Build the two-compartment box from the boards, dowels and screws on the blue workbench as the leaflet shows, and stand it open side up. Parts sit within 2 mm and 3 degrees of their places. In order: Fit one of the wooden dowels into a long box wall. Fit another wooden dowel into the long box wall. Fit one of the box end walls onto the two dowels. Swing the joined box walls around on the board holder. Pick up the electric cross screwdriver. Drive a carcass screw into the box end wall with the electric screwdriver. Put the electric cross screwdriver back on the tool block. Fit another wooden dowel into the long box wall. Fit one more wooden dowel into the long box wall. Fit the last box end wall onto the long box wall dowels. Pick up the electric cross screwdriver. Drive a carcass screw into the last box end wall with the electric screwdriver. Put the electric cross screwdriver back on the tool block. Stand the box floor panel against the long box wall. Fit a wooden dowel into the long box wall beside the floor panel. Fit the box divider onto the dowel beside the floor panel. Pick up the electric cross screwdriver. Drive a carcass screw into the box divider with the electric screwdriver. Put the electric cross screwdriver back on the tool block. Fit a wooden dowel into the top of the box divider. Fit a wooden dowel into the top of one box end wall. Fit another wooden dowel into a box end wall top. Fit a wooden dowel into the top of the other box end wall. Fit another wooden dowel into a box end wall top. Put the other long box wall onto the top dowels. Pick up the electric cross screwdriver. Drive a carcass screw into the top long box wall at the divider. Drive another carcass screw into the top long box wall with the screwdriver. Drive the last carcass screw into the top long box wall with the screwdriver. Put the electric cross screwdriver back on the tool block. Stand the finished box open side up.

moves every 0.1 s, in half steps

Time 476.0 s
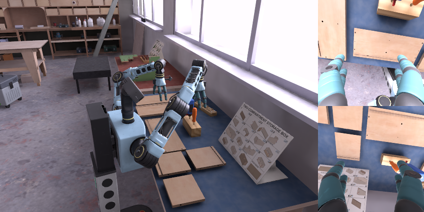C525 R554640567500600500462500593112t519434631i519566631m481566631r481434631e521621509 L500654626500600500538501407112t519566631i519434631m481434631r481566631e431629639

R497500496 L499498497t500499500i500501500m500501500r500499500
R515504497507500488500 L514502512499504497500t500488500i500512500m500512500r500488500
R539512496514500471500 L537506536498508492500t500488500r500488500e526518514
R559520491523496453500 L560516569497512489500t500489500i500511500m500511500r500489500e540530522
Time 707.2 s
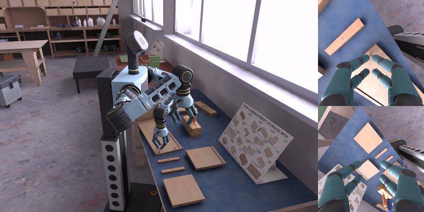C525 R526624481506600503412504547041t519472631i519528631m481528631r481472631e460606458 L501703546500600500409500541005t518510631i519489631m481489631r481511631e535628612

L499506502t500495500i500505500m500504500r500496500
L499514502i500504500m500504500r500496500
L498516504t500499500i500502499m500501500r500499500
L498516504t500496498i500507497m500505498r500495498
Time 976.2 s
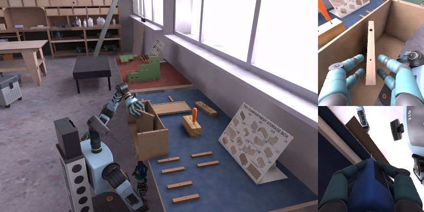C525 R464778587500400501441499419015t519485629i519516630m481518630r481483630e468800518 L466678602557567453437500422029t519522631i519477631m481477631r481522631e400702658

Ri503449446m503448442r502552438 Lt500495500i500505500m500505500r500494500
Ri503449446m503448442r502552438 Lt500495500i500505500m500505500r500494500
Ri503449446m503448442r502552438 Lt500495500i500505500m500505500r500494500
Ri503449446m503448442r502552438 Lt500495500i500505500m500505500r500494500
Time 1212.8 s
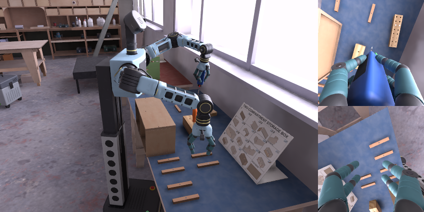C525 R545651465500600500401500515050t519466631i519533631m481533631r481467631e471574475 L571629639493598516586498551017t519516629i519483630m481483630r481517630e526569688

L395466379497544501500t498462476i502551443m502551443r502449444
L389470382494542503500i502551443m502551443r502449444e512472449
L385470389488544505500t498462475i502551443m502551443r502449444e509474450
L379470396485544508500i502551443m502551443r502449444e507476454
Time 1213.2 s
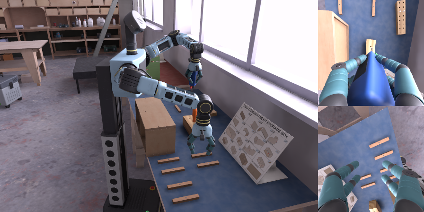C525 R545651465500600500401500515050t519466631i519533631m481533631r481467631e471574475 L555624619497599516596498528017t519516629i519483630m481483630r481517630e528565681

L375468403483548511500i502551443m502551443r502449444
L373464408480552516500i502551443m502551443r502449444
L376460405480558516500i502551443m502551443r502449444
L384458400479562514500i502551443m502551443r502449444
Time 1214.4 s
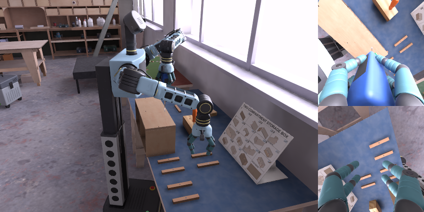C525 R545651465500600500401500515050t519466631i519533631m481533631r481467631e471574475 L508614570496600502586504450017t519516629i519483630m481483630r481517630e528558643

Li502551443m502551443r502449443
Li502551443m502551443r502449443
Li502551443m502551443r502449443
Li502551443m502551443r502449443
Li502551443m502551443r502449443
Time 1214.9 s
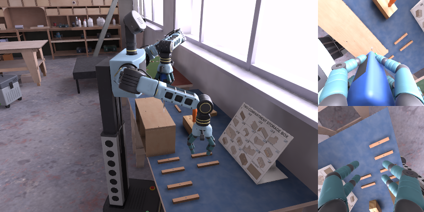C525 R545651465500600500401500515050t519466631i519533631m481533631r481467631e471574475 L506614568497600501585503448017t519516629i519483630m481483630r481517630e528558642

Li502551443m502551443r502449443
L499498506i502551443m502551443r502449443
Li502551443m502551443r502449443
Li502551443m502551443r502449443
Li502551443m502551443r502449443
Li502551443m502551443r502449443
Li502551443m502551443r502449443
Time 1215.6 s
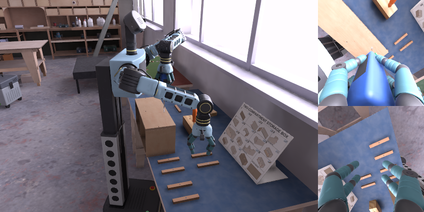C525 R545651465500600500401500515050t519466631i519533631m481533631r481467631e471574475 L506614569497600500585503448017t519516629i519483630m481483630r481517630e528558643

Li502551443m502551443r502449443
Li502551443m502551443r502449443 B499500500
Li502551443m502551443r502449443 B493504500
Li502551443m502551443r502449443 B480511500
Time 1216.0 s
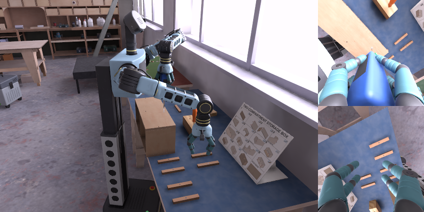C525 R545651465500600500401500515050t519466631i519533631m481533631r481467631e470574475 L506614569497600501585503448017t519516629i519483630m481483630r481517630e527558643

Li502551443m502551443r502449443 B467519500
Li502551443m502551443r502449443 B456524500
Li502551443m502551443r502449443 B451528500
Li502551443m502551443r502449443 B450528500
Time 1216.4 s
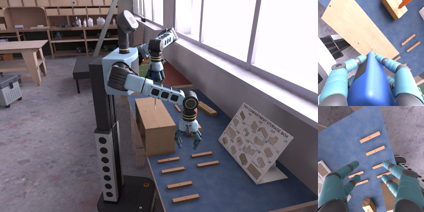C525 R529651478501600500401501515050t519466631i519533631m481533631r481467631e454574486 L490614581497600500585503448017t519516629i519483630m481483630r481517630e512558655

Li502551443m502551443r502449443 B455525500
Li502551443m502551443r502449443 B465519500
L511502492i502551443m502551443r502449443 B478512500
Li502551443m502551443r502449443
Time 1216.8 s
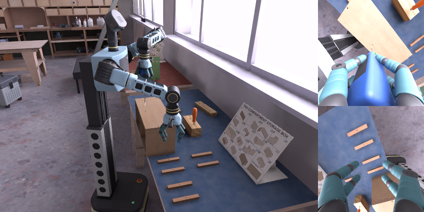C525 R514650488501600499401501515050t519466631i519533631m481533631r481467631e442574497 L476614591497600500585503448017t519516629i519483630m481483630r481517630e498558665

Li502551443m502551443r502449443
Li502551443m502551443r502449443
Li502551443m502551443r502449443
Li502551443m502551443r502449443
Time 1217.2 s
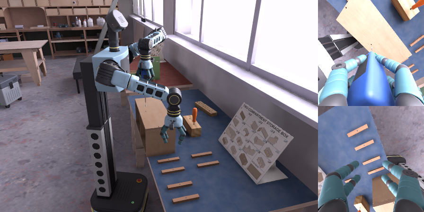C525 R516652487500600500401500515050t519466631i519533631m481533631r481467631e442574497 L477614590496600501585504448017t519516629i519483630m481483630r481517630e498558665

Li502551443m502551443r502449443
Li502551443m502551443r502449443
Li502551443m502551443r502449443
Li502551443m502551443r502449443
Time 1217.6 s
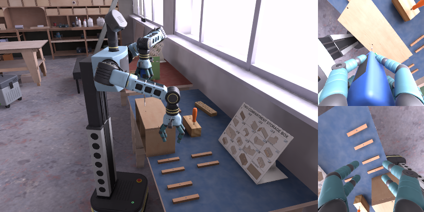C525 R514651488501600500401501515050t519466631i519533631m481533631r481467631e441574497 L476614591497600500585503448017t519516629i519483630m481483630r481517630e498558665

Li502551443m502551443r502449443
Li502551443m502551443r502449443
Li502551443m502551443r502449443
Li502551443m502551443r502449443
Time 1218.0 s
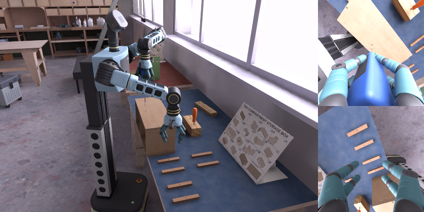C525 R515651488500600500401500515050t519466631i519533631m481533631r481467631e441574497 L476614591497600501585503448017t519516629i519483630m481483630r481517630e498558665

L498500504i502551443m502551443r502449443
L498512504i502551443m502551443r502449443
L500522504i502551443m502551443r502449443
L499524506i502551443m502551443r502449443
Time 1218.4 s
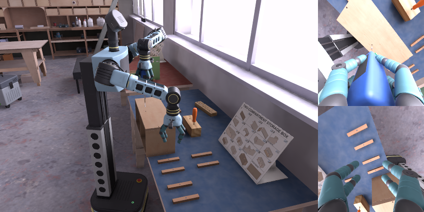C525 R515651488500600500401500515050t519466631i519533631m481533631r481467631e441574497 L476616591497600501585503448017t519516629i519483630m481483630r481517630e498559665

L497518505i502551443m502551443r502449443
L497510505i502551443m502551443r502449443
Li502551443m502551443r502449443
Li502551443m502551443r502449443
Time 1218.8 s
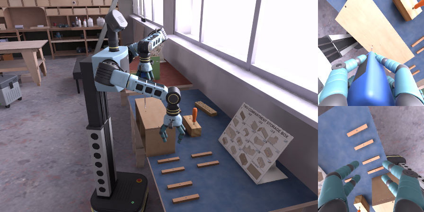C525 R515651488500600500401500515050t519466631i519533631m481533631r481467631e441574497 L476619592497600501585503448017t519516629i519483630m481483630r481517630e499560665

Li502551443m502551443r502449443
Li502551443m502551443r502449443
Li502551443m502551443r502449443
Li502551443m502551443r502449443
Li502551443m502551443r502449443
Li502551443m502551442r502449442
Li502551443m502551442r502449442
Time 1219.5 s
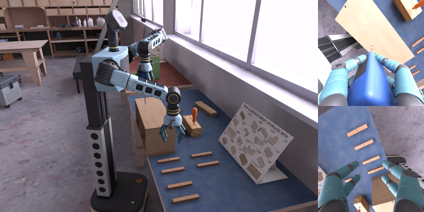C525 R515651488500600500401500515050t519466631i519533631m481533631r481467631e441574497 L476619592497600501585503448017t519516629i519483630m481483630r481517630e499560665

Li502551443m502551442r502449442
Li502551443m502551443r502449443
L497504505i502551443m502551442r502449442
L499512506i502551443m502551442r502449442
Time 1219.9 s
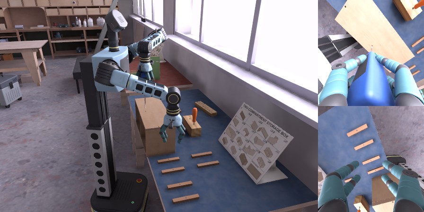C525 R515651488500600500401500515050t519466631i519533631m481533631r481467631e441574497 L476619592497600501585503448017t519516629i519483630m481483630r481517630e499560665

L499518506i502551443m502551442r502449442
L499518506i502551443m502551442r502449442
L498514504i502551443m502551442r502449442
L498512504i502551443m502551442r502449442
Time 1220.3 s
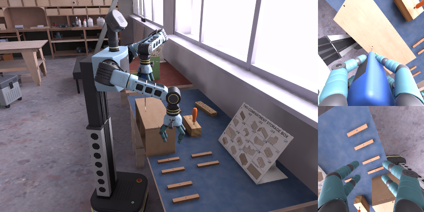C525 R515651488500600500401500515050t519466631i519533631m481533631r481467631e441574497 L477622592497600501585503448017t519516629i519483630m481483630r481517630e500561666

L498512504i502551443m502551442r502449442
L498512504i502551443m502551442r502449442
Li502551443m502551442r502449442
Li502551443m502551442r502449442
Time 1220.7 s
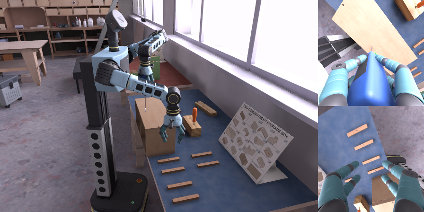C525 R515651488500600500401500515050t519466631i519533631m481533631r481467631e441574497 L477624592497600501585503448017t519516629i519483630m481483630r481517630e500562665

Li502551443m502551442r502449442
L496498503i502551443m502551442r502449442
Li502551443m502551443r502449442
Li502551443m502551443r502449442
L498500504i502551443m502551442r502449442
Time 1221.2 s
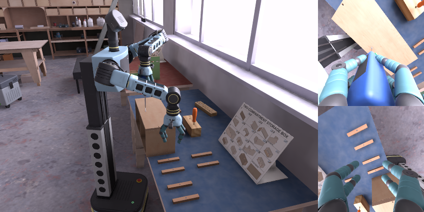C525 R515651488500600500401500515050t519466631i519533631m481533631r481467631e441574497 L476625592497600500585503448017t519516629i519483630m481483630r481517630e500562665

L498510504i502551443m502551442r502449442
L498518504i502551443m502551443r502449442
L496516503i502551443m502551443r502449442
Li502551443m502551443r502449442
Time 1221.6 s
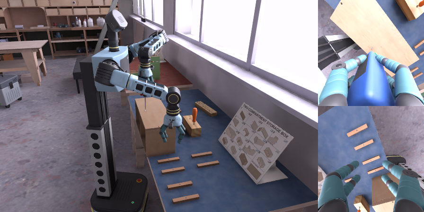C525 R515651488500600500401500515050t519466631i519533631m481533631r481467631e441574497 L476627592497600501585503447017t519516629i519483630m481483630r481517630e501563665

Li502551443m502551443r502450442
L498498504i502551443m502551443r502450442
Li502551443m502551443r502450442
Li502551443m502551442r502450442
